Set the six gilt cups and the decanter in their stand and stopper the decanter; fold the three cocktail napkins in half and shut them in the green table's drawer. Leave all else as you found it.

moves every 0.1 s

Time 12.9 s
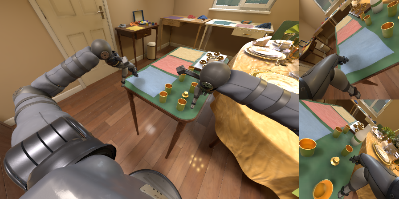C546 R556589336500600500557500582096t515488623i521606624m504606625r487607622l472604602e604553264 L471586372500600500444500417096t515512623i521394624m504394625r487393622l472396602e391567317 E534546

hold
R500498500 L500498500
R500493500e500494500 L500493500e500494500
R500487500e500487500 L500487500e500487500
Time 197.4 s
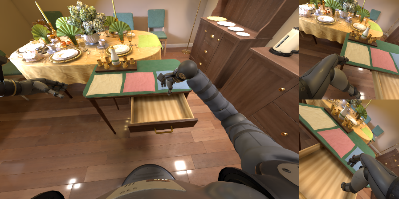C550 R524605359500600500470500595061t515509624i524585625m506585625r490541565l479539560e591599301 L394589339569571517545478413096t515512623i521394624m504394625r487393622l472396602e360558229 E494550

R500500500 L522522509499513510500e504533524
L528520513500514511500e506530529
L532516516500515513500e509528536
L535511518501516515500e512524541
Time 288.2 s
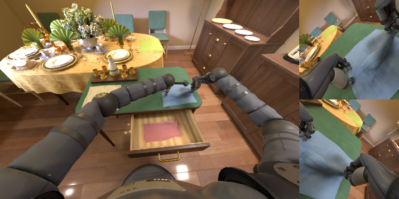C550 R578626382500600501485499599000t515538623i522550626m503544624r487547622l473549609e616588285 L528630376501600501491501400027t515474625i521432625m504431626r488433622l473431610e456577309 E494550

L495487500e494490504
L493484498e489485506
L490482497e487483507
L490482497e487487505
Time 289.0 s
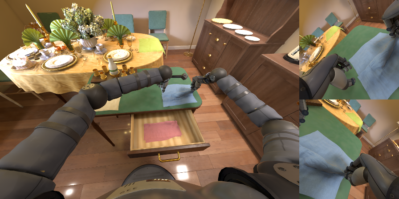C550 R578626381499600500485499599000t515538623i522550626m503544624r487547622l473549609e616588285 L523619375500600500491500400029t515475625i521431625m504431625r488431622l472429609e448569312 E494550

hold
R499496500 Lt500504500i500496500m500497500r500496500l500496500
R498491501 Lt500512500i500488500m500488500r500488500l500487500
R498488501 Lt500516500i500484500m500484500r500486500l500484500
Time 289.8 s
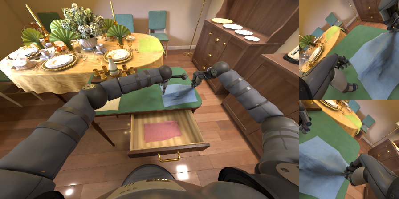C550 R576618382500600500485499599000t515538623i522550626m503544624r487547622l473549609e615586288 L523619375500600500491500400062t515492625i521415625m504414625r488414622l472412610e448569312 E494550

R496485501
R497485501
R497486501
R497486502
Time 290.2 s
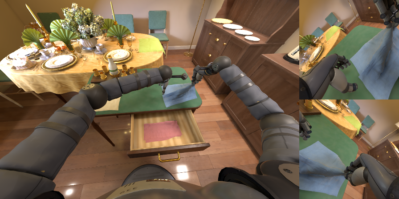C550 R575611383500600500485499599000t515538623i522550626m503544624r487547622l473549609e615585290 L523619375500600500491500400062t515492625i521415625m504414625r488414622l472412610e448569312 E494550

R497486502
R497487501
R498490500
R499494500
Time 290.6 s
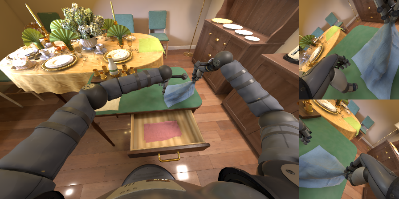C550 R574606384500600501485499599000t515538623i522550626m503544624r487547622l473549609e614583292 L523619375500600500491500400062t515492625i521415625m504414625r488414622l472412610e448569312 E494550

hold
hold
hold
hold
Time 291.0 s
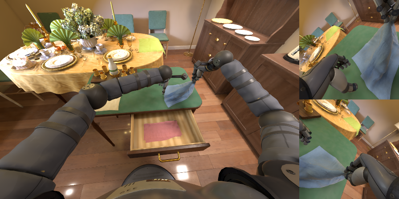C550 R574606384500600501485499599000t515538623i522550626m503544624r487547622l473549609e614583292 L523619375500600500491500400062t515492625i521415625m504414625r488414622l472412610e448569312 E494550

hold
hold
hold
hold
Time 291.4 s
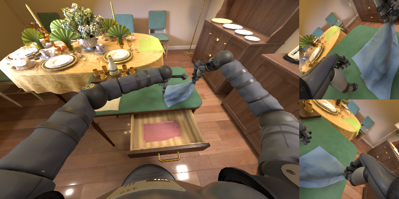C550 R574606384499600500485499599000t515538623i522550626m503544624r487547622l473549609e614583292 L523619375500600500491500400062t515492625i521415625m504414625r488414622l472412610e448569312 E494550

L504501500t500492500i500508500m500507500r500507500l500506500
L509503500500499500500t500497500i500501500m500501500r500506500
L516506500500498500500t500487499i500506500m500503500r500506500l500505499
L520508500500497500500t500496500i500505500m500505500r500505500l500503499
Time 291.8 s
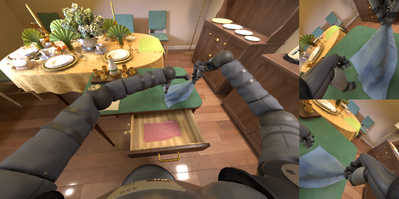C550 R574606384500600500485499599000t515538623i522550626m503544624r487547622l473549609e614583292 L528621375500600500493500400049t515483624i521420625m504418625r488421622l472419609e453570311 E494550

L520509500500497501500t500497500i500505500m500505500r500505500l500504500
L517510501500497501500t500499500i500505500m500505500l500504500
L511511501t500498500i500502500m500501500
L505513500t501485497i500508499m500503499
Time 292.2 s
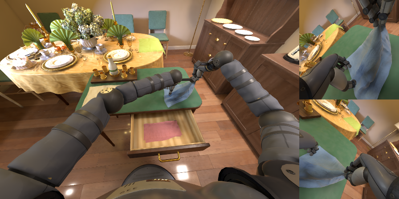C550 R574606384499600501485499599000t515538623i522550626m503544624r487547622l473549609e614583292 L534625376499600500497500400042t515481624i521425625m504423625r488425622l472423609e463571309 E494550

L502514500t500499500i500501500m500503500
L500514500t500494499i500504499m500503500
L500511500t499507501i500497500
L500508499
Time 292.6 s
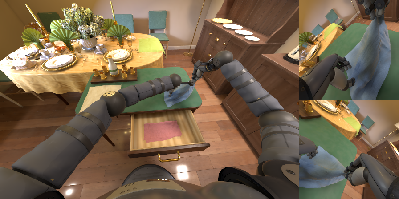C550 R574606384500600501485499599000t515538623i522550626m503544624r487547622l473549609e614583292 L534631376500600500497500400035t515477624i521428625m504426625r488425622l472423609e465574308 E494550

L500507499
L500507500m500499500
L500507500
L500506500
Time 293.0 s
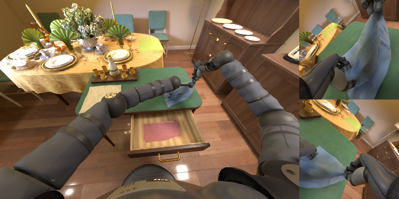C550 R574606384500600500485499599000t515538623i522550626m503544624r487547622l473549609e614583292 L534634375500600500497500400040t515481624i521426625m504426625r488425622l472423609e466576307 E494550

hold
L499501500
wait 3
Lt500495500i500504500m500504500r500506500l500506500
L500501499
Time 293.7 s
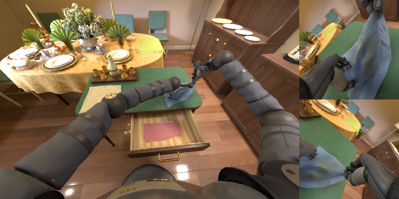C550 R574606384499600501485499599000t515538623i522550626m503544624r487547622l473549609e614583292 L534635376500600500497500400037t515479624i521427625m504427625r488428622l472427609e466576307 E494550

L500501498m500504500r500506500l500505500
Lt500496500i500504500m500504500r500506500l500505500
L500501498t500496500i500504500m500504500r500506500l500505500
Lt500496500i500504500m500504500r500506500l500505500e498497501
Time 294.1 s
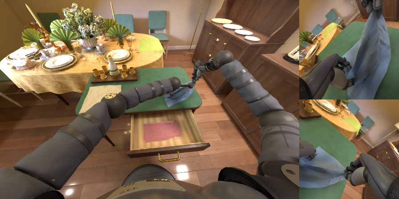C550 R574606384499600501485499599000t515538623i522550626m503544624r487547622l473549609e614583292 L534635375500600500497500400029t515475624i521429625m504433625r488436622l472433609e465576307 E494550

L500502498t500495500i500505500m500504500r500506500l500505500
L500502498t500495500i500506500m500504501r500506500l500505500
L500502497t500495500i500502500m500504501r500506500l501505500
Lt500495500m500505500r500506500l501505500
